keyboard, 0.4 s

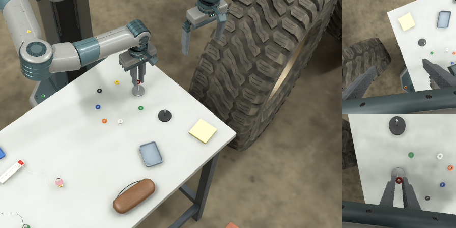R -54 1442 1086, 0 100 0, -83 0 -55, 18. L 164 1215 1080, 0 100 0, -84 0 -55, 128. Camera 1519, 4 84 55, 100 -5 0

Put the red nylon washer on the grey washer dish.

R> d16 f1 s77 x6
